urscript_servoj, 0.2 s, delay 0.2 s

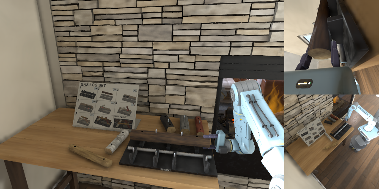R joints 59 63 -14 109 36 130 50, 384 -332 47, 83 55 0, 0 -1 -100, 48. Torso joints 488. Base. Camera 189 520 615, 52 -78 -33, -84 -55 -2
servoj([1.0274, 1.0932, -0.2465, 1.8980, 0.6261, 2.2723, 0.8749])
rq_move(85)
set_torso([0.488])
set_base([0.000, 0.000, 0.0000])

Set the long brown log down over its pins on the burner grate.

servoj([1.0417, 1.0942, -0.2278, 1.8980, 0.6261, 2.2643, 0.8748])
rq_move(36)
set_base([0.000, 0.000, -0.0005])
